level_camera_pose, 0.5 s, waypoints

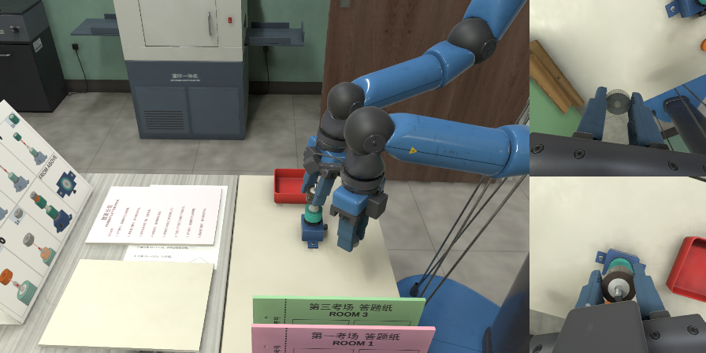R 110 625 774, -23 97 -11, -43 0 90, 39. L 159 574 586, 0 100 0, 64 0 77, 29. Base. Camera 746, 0 60 80, 100 0 0
R528656444477597489457500590039 L540643397500600500564500577029 B500500500

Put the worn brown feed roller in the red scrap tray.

R528643444477597489457500590029 L540643397500600500564500577000
